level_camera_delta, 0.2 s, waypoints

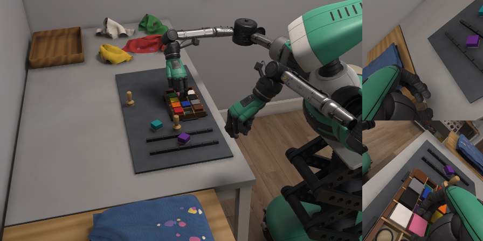R -34 871 1469, 0 100 -2, 24 -2 -97, 31, tips 14 23 125, 24 68 125, 6 68 126, -10 42 56, -22 41 51. L 150 779 1065, 2 100 0, 97 -2 23, 15, tips 15 -32 125, 24 -62 126, 6 -62 125, -10 -40 66, -21 -39 59. Base. Camera 1721, -2 56 83, 100 4 0

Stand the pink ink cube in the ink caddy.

R500501500500500500506t500496500i500505500m500505500r500501500l501500500 L500500500500500500501t500500500i500500500m500500500r499500500l500500500 B500500500
